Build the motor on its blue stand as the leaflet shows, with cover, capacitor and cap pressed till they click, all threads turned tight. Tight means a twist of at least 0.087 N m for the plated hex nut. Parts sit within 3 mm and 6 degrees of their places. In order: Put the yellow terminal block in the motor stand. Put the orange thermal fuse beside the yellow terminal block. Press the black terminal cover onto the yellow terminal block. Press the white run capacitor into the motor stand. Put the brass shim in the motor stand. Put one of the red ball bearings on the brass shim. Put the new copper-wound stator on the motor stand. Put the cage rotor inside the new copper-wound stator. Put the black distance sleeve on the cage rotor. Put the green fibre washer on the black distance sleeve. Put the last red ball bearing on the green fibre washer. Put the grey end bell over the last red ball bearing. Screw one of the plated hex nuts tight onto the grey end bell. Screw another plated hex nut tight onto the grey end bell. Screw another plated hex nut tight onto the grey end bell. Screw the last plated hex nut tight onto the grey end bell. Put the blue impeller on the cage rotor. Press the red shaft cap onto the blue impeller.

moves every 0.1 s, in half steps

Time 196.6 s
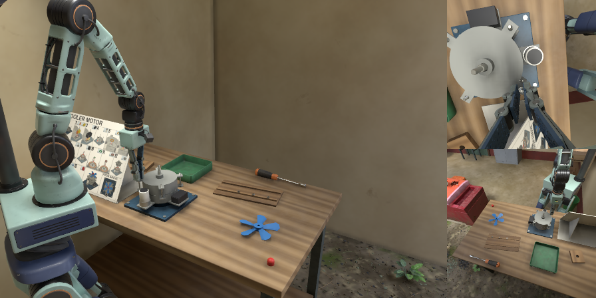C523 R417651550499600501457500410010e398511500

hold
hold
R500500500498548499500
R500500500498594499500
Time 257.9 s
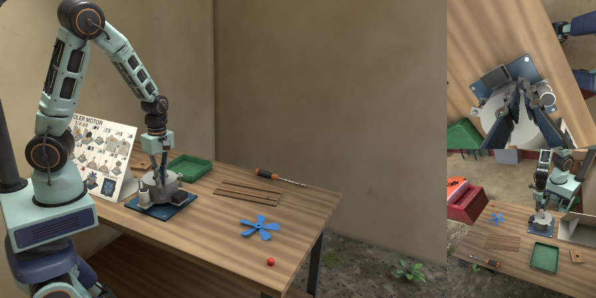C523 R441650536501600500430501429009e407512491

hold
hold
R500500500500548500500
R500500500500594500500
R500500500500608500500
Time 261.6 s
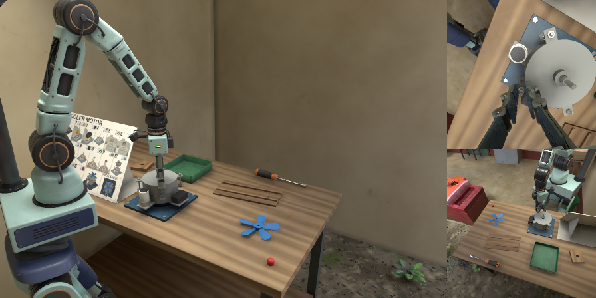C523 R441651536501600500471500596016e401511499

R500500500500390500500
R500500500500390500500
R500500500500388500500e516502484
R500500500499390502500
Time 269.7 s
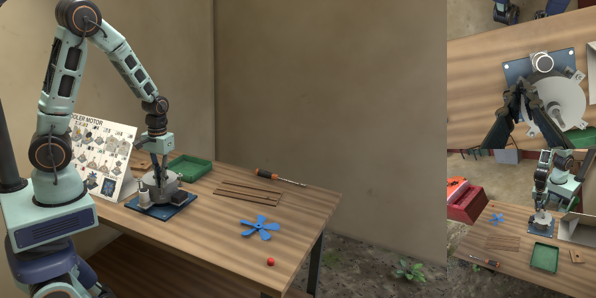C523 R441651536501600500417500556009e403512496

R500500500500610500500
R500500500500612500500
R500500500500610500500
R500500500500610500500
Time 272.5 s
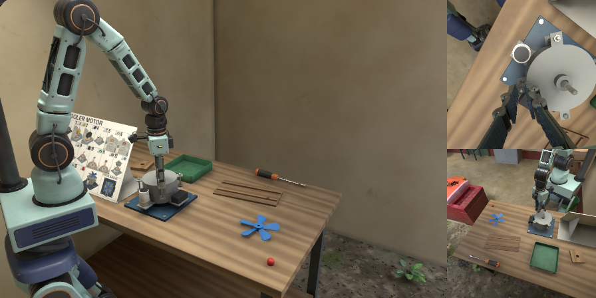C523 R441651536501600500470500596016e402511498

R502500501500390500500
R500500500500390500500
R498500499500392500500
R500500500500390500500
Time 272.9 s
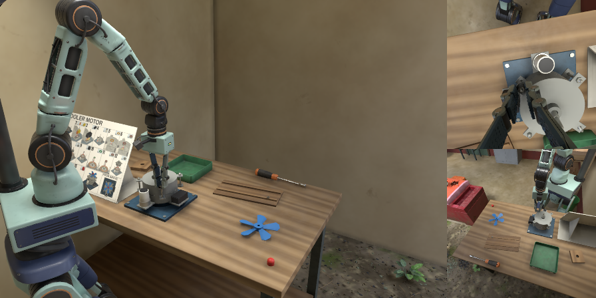C523 R441651536501600500406501533016e404512496

R500500500499388502500
R500500500499390502500
R500500500500392500500
R500500500500396500500
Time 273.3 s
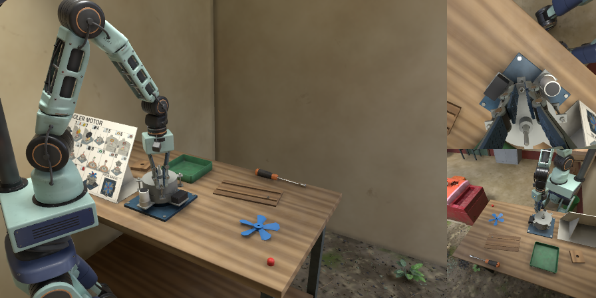C523 R441651536501600500412501452016e406512493

R500500500500434500500
hold
hold
R500500500500500500483
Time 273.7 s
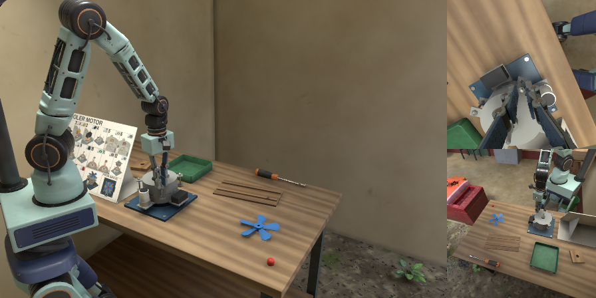C523 R441651536501600500430501429016e407512492

hold
hold
hold
hold
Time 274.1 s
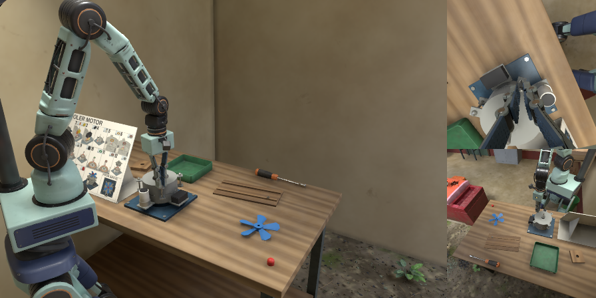C523 R441651536501600500430500429009e407512492

hold
hold
hold
R500500500500548500500
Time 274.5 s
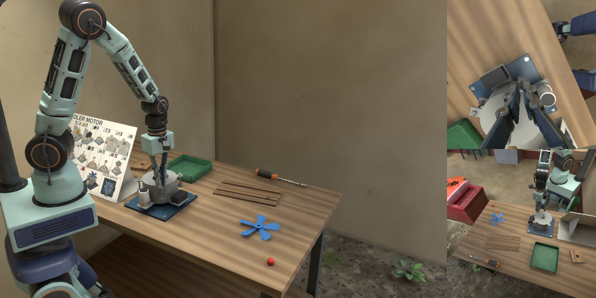C523 R441651536501600500427500432009e407512492

R500500500500594500500
R500500500500608500500
R500500500501608498500
R500500500501610498500
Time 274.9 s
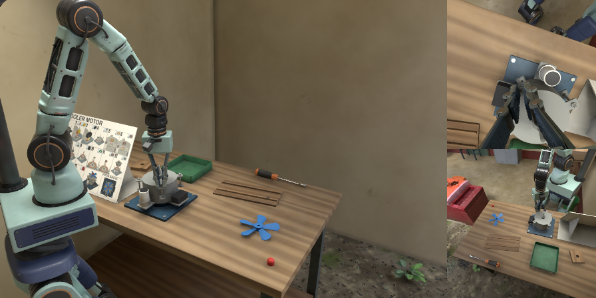C523 R441651536501600500400501497009e405512495

R500500500500612500500
R500500500500610500500
R500500500500610500500e494500505
R500500500500610500500
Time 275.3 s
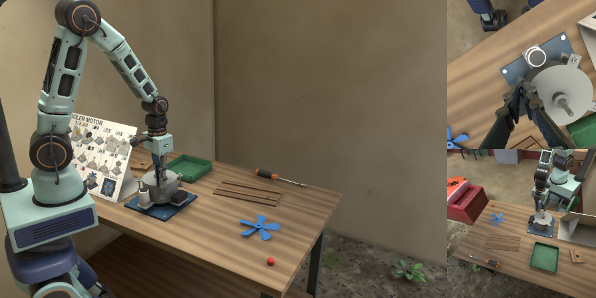C523 R441651536501600500439501579009e403512497

R500500500500612500500
R500500500500612500500
R500500500500610500500
R500500500501608498500
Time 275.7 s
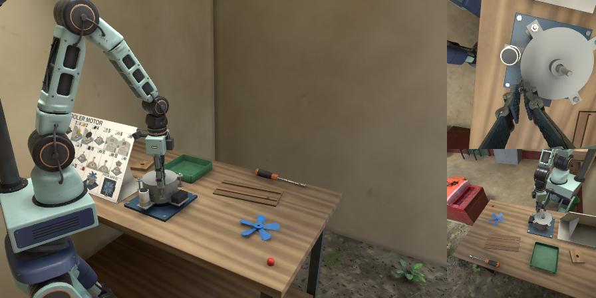C523 R441651536500600500508500600009e401512500

R500500500501608498500
R500500500500602500500
R500500500500594500500
R500500500500578500500
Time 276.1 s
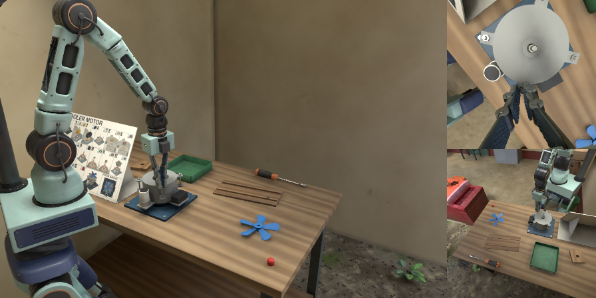C523 R441651536501600500575500566009e399511502

R500500500500564500500
R499500502500550500500
R499500502501540498500
R500500500501530498500
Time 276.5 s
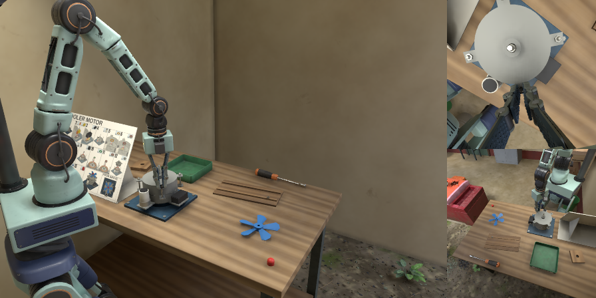C523 R441651536501600500596499529009e398511503

R500500500500522500500
hold
hold
R500500500500502500511
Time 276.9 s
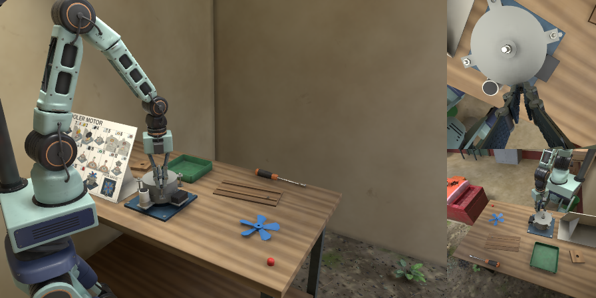C523 R441651536501600500598499522009e397511503

hold
R500498500
hold
hold
hold
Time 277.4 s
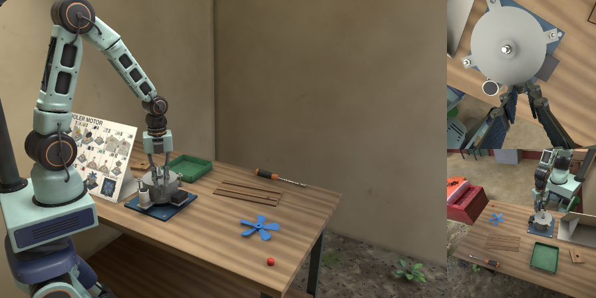C523 R441651536501600500598499521020e397511503

R503476502
R512456504500494500500
R554466511500476500500
R597494519500458500500
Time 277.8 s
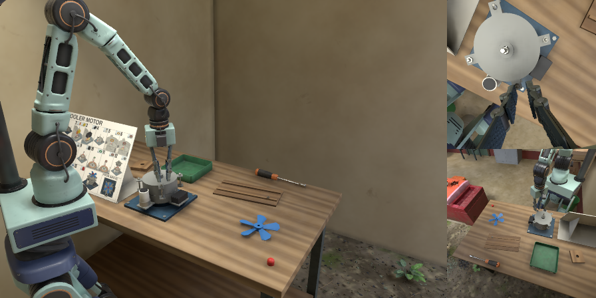C523 R445644537501600501596499529020e396511501

R622512525497448500500
R625518525498444499500
R620522524501446498500e591546523
R620526524501446498500
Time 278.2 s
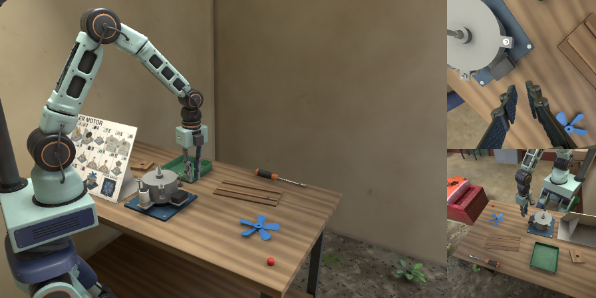C523 R472647542501600499576500565020e415520509

R620528524501446498500
R622528525501446498500
R622528525501446498500
R620532524501446496500
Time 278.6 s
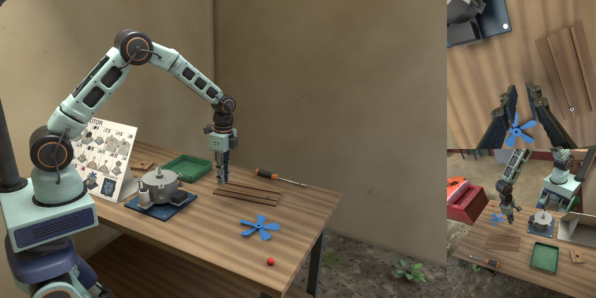C523 R499653547500600499544500590020e435535512

R619534526501446496500
R616534526501448498500
R607532522501454498500
R595532521502460497500
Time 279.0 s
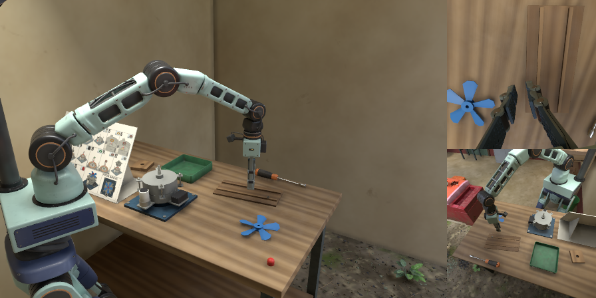C523 R524661552501600499507501600020e451558514

R581530521502464497500
R567530516501470496500
R545524510500480497500
R520510507
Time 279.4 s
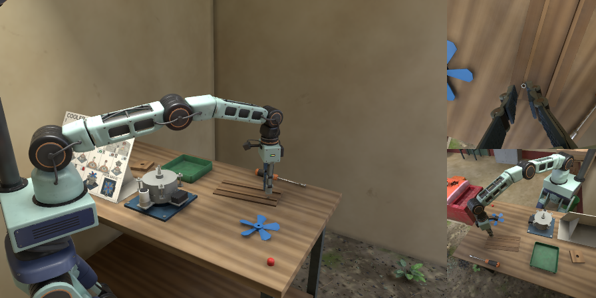C523 R538667554501600500485500599020e458584517

hold
hold
R500500500501500498500
hold
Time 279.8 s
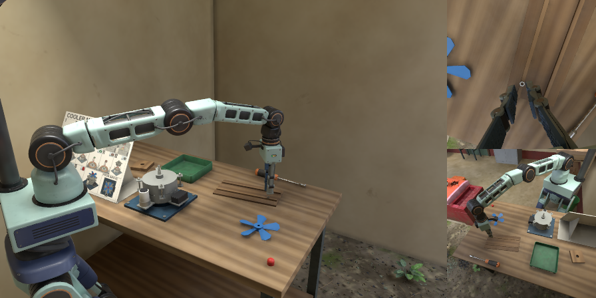C523 R539667555502600500484500599020e459585518

hold
hold
R500510503500502500500
R499520504
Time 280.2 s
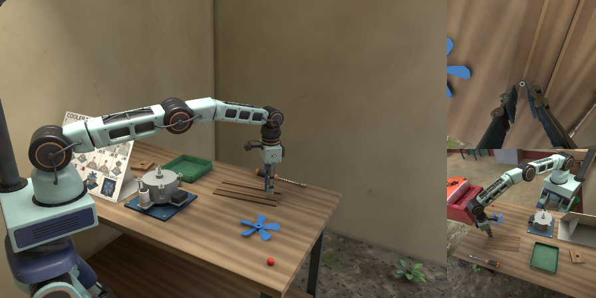C523 R539667555503600500485500599020e459585518

R498526503500502500500
R499524502
R500518500
R500512500
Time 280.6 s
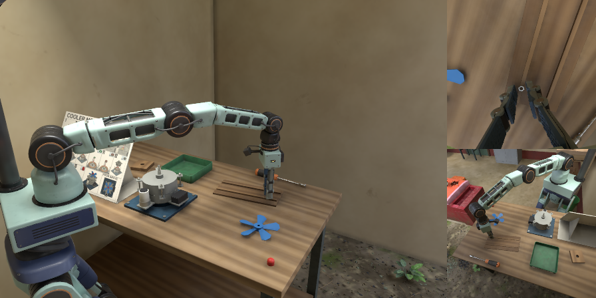C523 R539673555502600500486500599020e459588518

R500506500
hold
R502502501500500500487
hold
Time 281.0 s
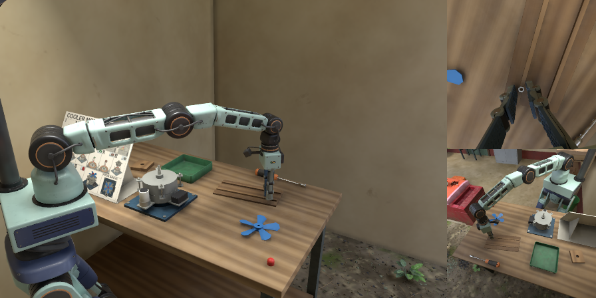C523 R539673555502600500486500599020e459589518

R500500500
hold
hold
hold
hold
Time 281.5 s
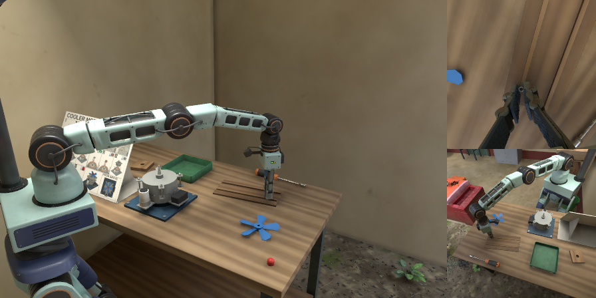C523 R539673555502600500486500599009e459589518

hold
R494478501500494500500
R486458502500486500500
R462450505500466500500
